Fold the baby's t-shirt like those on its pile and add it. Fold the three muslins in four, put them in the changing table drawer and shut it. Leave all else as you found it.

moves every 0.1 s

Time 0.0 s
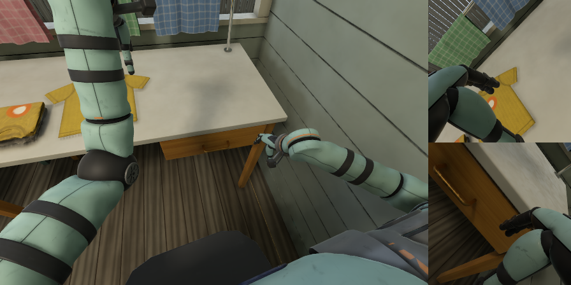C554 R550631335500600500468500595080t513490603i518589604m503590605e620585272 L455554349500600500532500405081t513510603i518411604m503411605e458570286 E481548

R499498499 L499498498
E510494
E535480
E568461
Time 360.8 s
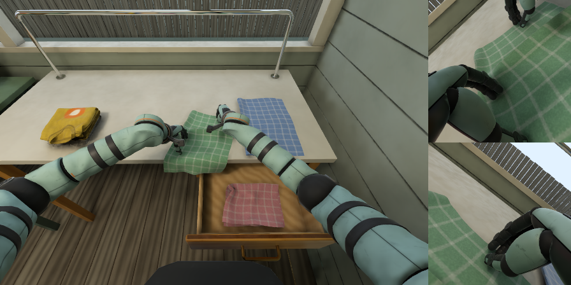C550 R506625390479589540500459591004t513532604i518549605m503549606e562595292 L472626355517599499486502401062t513498604i518423605m503423605e403586286 E500543

R501500501t500492502 L500501499
R501500504
R502501507
R502501510
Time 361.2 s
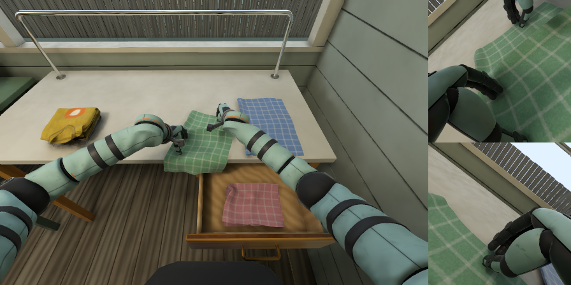C550 R507625392479589540500459591007t514529604i518549605m503549606e561594294 L472626355517599499486502401062t513498604i518423605m503423605e402586286 E500543

R502501512t498494501
R502502513 Lm500501500
R502502512t497495501
R503502511
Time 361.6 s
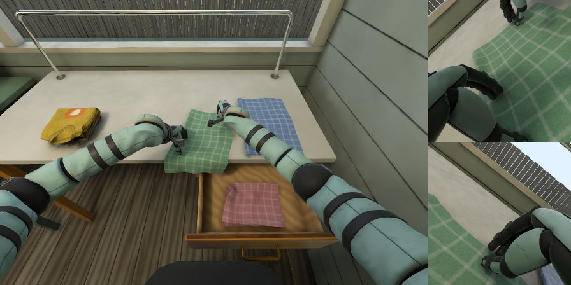C550 R507625397479589540500459591008t514528605i518549605m503549606e558589297 L472626355517599499486502401062t513498604i518423605m504423605e403586286 E500543

R503502509t496496501
R502502506
R502502503t496497501
Rt496498501 Lm499502501
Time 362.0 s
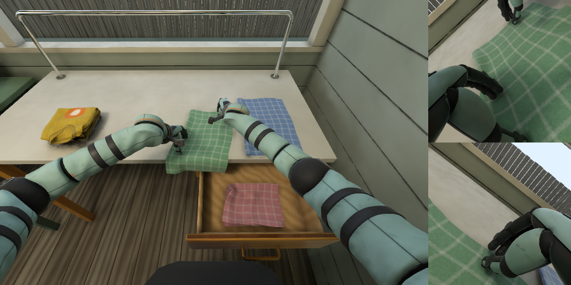C550 R507625400479589540500459591009t514528605i518549605m503549606e556587298 L472626355517599499486502401062t513498604i518423605m504423605e403586286 E500543

hold
Rt495498500
hold
hold
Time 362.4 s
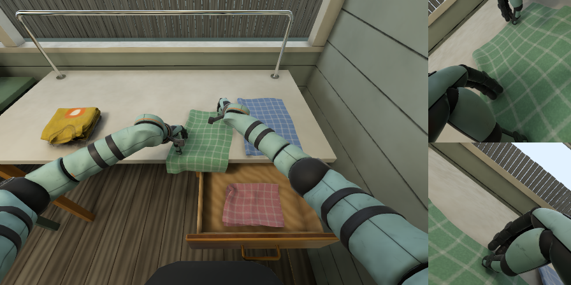C550 R507625400479589540500459591007t514529605i518549605m503549606e556587298 L472626355517598499486502401062t513498604i518423605m504423605e403586286 E500543

hold
Rt495498500
Lm499502500
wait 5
R503497500t495497500 L501496499
R503491498t495496500i500502500m500501500 L501492500
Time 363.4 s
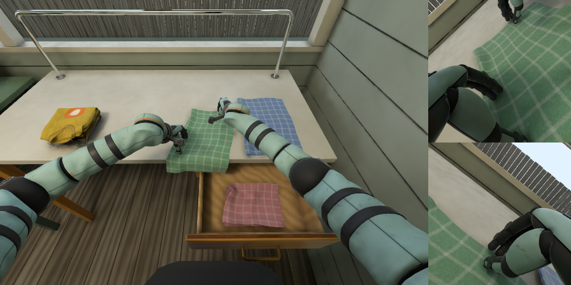C550 R508624399479589540500459591008t510528605i518549605m503549606e556587298 L472625355517599499486501401062t513498604i518423605m503424605e403585286 E500543

R503485495e510499501 L502489502
R504481492500500500500t502498500i500502500m500502500 L504488503m501499500
R507480487498500500500t504500500i500502500m500503500 L506492506500499500500
R508481482495499500500i500502500 L509496510500498500500
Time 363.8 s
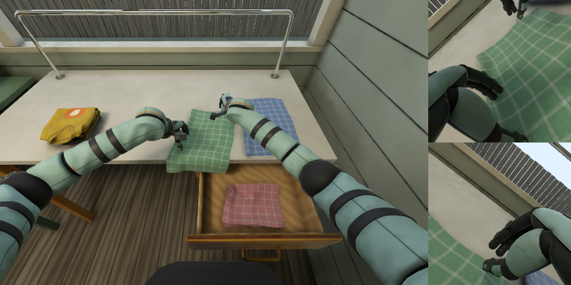C550 R510617395479590538500461592013t511526605i518552605m503552606e563588297 L474622357517598499487501401062t513498604i518423605m504424605e404584288 E500543

R507484480493498500500t502498500i500504500m500504500 L510497513500497500500
R508487478492497500500t501499500i500502500m500502500 L509498513500497500500
R508489477491498500500t501495500i500505500m500505500 L507500510
R507492476491498500500t500498500i500502500m500502500 L505501506501499500500
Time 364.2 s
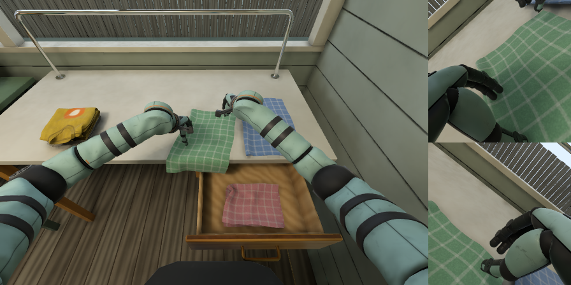C550 R513613387478594527497471596018t513524605i518555605m503555606e570590295 L477622362517598499490500400062t513498604i518423605m504424605e410583291 E500543

R506493477492498500500t500495500i500505500m500505500 L502504503
R505496479493499499500t500498500i500501500m500501500e510500498 L501508502
R504497484494499499500t500495500i500504500m500504500 L501508501
R503498488495499500500i500503500 L501506500
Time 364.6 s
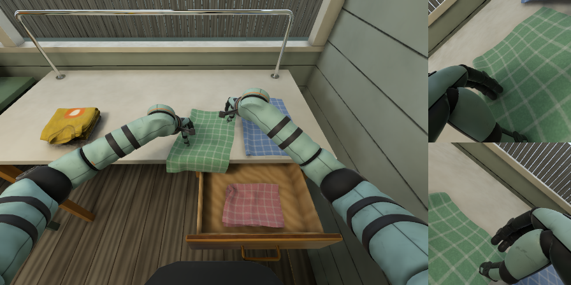C550 R515611377478596516495482598028t513519605i518559605m503560606e575591294 L478626364517598500491501400062t513498604i518423605m504424605e411585292 E500543

R502498492i500503500 L500503499
hold
R500499499499500500500
hold
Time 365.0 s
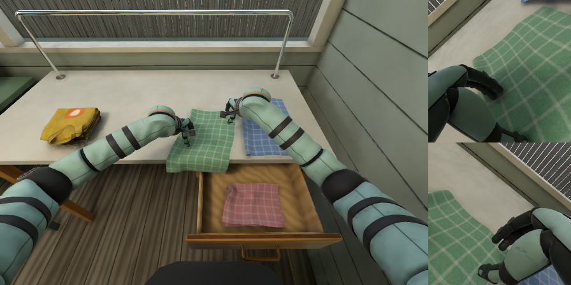C550 R515611376478597515495484599031t512517605i518561605m503561606e575591293 L478626364517598500491502400062t513498604i518423605m504424605e412585292 E500543

Lm499499500
hold
hold
R500499500
Lm500499501
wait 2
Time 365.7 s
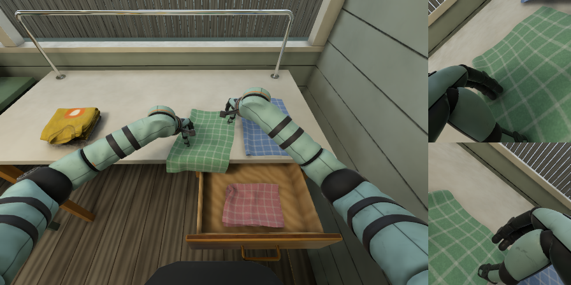C550 R515611376478597514495484599031t512517605i518561605m503561606e575591294 L478626364517598500491502400062t513498604i518423605m504424605e412585291 E500543

L498500499
L495500499
L493500499
L491500499m499499501
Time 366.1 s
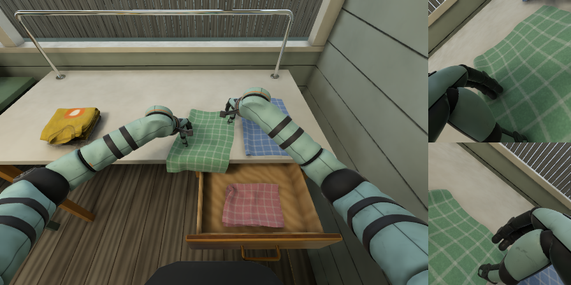C550 R515611376478597514495484599031t512517605i518561605m503561606e575591294 L476626364517598500491502400062t513498604i518423605m504423605e410585291 E500543

L489500499
L489500499
L489501499
L490501499m498501500
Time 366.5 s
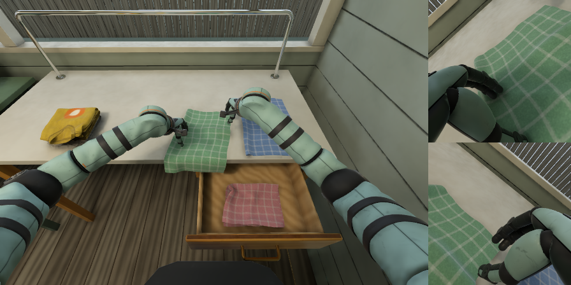C550 R515611376478597514495484599031t512517605i518561605m503561606e575591294 L472626364517598500491502400063t513498604i518423605m504422606e407585290 E500543

L492501498
L493501498
hold
Lm499502500
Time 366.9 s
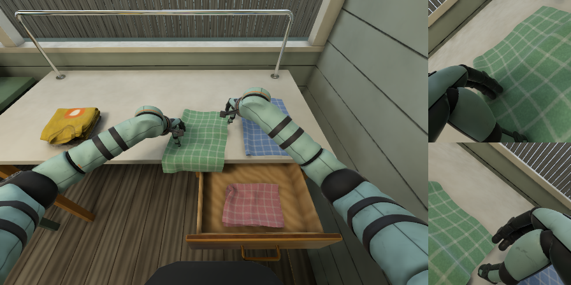C550 R515611376478597514495484599031t512517605i518561605m503561606e575591294 L469626364518598500491502400063t513498604i518423605m503422605e406584289 E500543

hold
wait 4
Lt500496500i500503500m500502500
L500500499t500488500i500508500m500504500
Lt501481499i500513500m500507500
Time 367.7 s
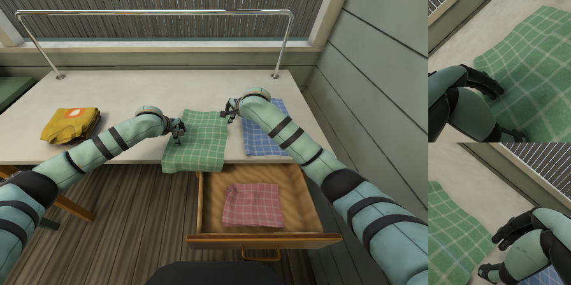C550 R515611376478597514495484599031t512517605i518561605m503561606e575591293 L469626364517598500491502400053t513492605i518429605m503424605e406584289 E500543

Lt501483499i500511500m500508500
Lt500490499m500507500
Lt500499500i500501500m500504500
Lt499509501i500495501m500500501
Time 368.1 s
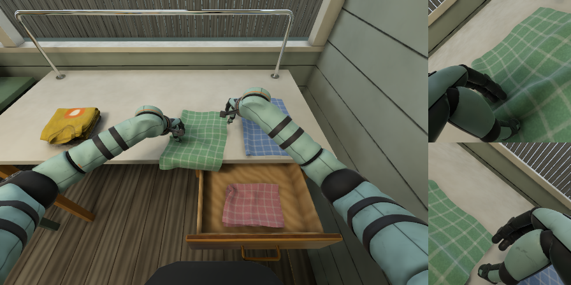C550 R515611376478597514495484599031t512517605i518561605m503561606e575591293 L469626364517598500491502400035t513480604i518437605m504430604e406584289 E500543

Lt499513501i500491500m500498501
Lt499512501
Lt500509500
Lt500507500
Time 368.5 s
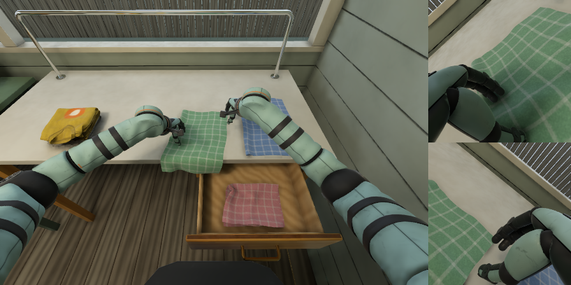C550 R515611376478597514495484599031t512517605i518561605m503561606e575591294 L469626364517598500491502400052t513493605i518428605m504429605e406584289 E500543

Lt500505499m500498501
Lt500499499i500502500m500501500
Lt500493500i500505500m500502500
Lt501484500i500510500m500505500
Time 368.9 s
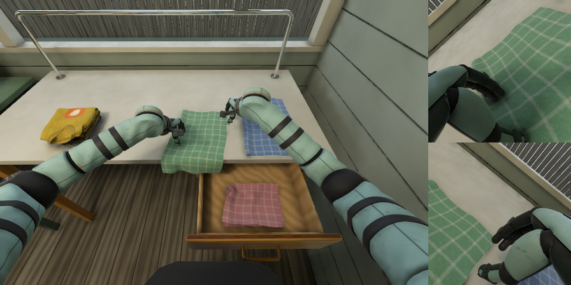C550 R515611376478597514495484599031t512517605i518561605m503561606e575591293 L469626364517598500491502400049t513492604i518431605m504429605e406584289 E500543

Lt501479498i499514499m500508500
Lt501482497i499512498m500509499
Lt500490498i500508499m500509500
Lt500497500m500507500
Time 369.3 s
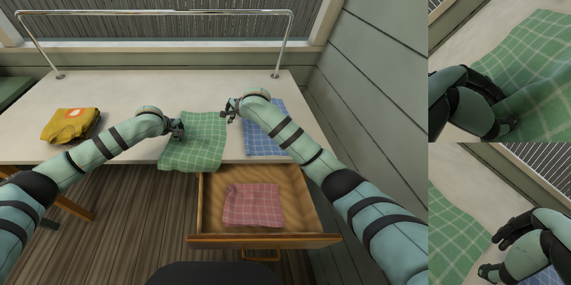C550 R515611376478597514495484599031t512517605i518561605m503561606e575591293 L469626364517598500491502400019t514473602i517445604m504439604e406584289 E500543

Lt500503501i500499501m500503501
Lt499509502i500493501m500497501
Lt499512502i500490501m500494501
Lt499510501m499494501
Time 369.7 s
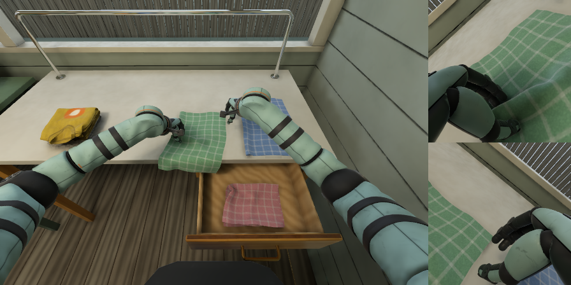C550 R515611376478597514495484599031t512517605i518561605m503561606e575591293 L469626364517598500491501400028t513480604i517439605m504439604e406584289 E500543

Lt500508500i500495500m499494501
Lt500506500m499494501
hold
L500500499t500499500i500502500m500499501
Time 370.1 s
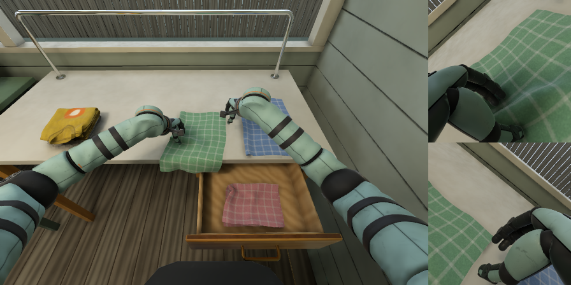C550 R515611376478597514495484599031t512517605i518561605m503561606e575591294 L469626364517598500491501400040t513488604i517434605m503435605e406584289 E500543

Lt500492500i500503500m500501501
Lt501485498i500508499m500504500
Lt501479495i500511498m500506499
Lt501482495i500511498m500507499
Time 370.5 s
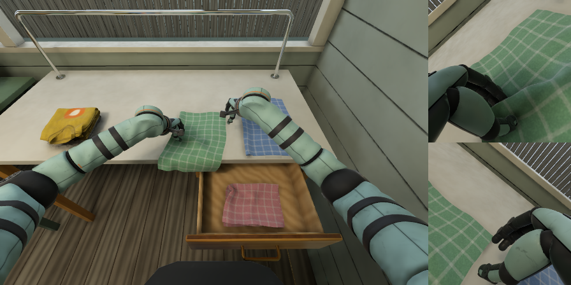C550 R515611376478597514495484599031t512517605i518561605m503561606e575591293 L469626364517598500491502400021t513474603i517442604m503438604e406584289 E500543

Lt501491498m500506500
Lt500499500i500502500
Lt500503502i500499501
Li500499501m500502501
